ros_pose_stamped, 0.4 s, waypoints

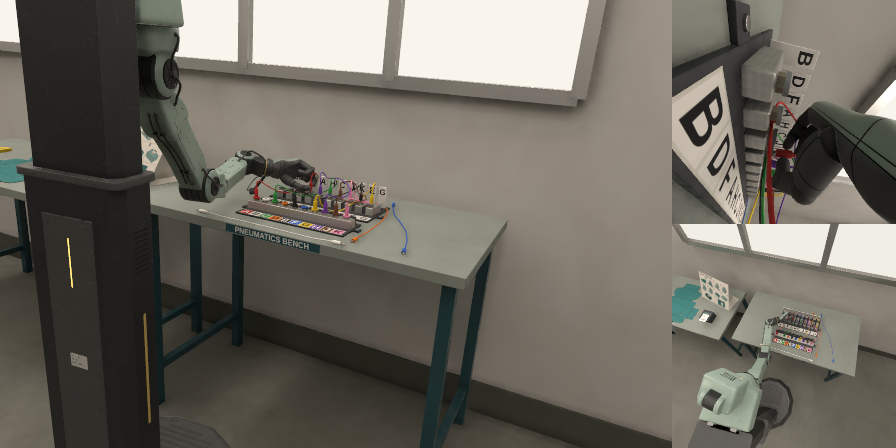R 789 -140 926, -3 -93 -38, 97 -12 21, 6, tips 22 38 128, 24 75 130, 8 53 88, -13 49 77. Base. Camera -963 -837 1400, 90 31 -31, 34 -94 7
pose: {position: {x: 0.7891, y: -0.1400, z: 0.9258}, orientation: {x: 0.658, y: 0.505, z: -0.354, w: 0.432}}
gripper: {position: 0.0065}
thumb: {thumb_x: 0.0221, thumb_y: 0.0381, thumb_z: 0.1284}
index: {index_x: 0.0237, index_y: 0.0746, index_z: 0.1304}
middle: {middle_x: 0.0081, middle_y: 0.0528, middle_z: 0.0878}
ring: {ring_x: -0.0132, ring_y: 0.0490, ring_z: 0.0775}
base: {forward: 0.0000, left: 0.0000, turn_left: 0.000}

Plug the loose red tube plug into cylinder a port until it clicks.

pose: {position: {x: 0.7885, y: -0.1410, z: 0.9320}, orientation: {x: 0.655, y: 0.506, z: -0.359, w: 0.431}}
gripper: {position: 0.0064}
thumb: {thumb_x: 0.0223, thumb_y: 0.0376, thumb_z: 0.1286}
index: {index_x: 0.0236, index_y: 0.0755, index_z: 0.1305}
middle: {middle_x: 0.0081, middle_y: 0.0521, middle_z: 0.0895}
ring: {ring_x: -0.0132, ring_y: 0.0483, ring_z: 0.0796}
base: {forward: -0.0001, left: 0.0000, turn_left: 0.000}
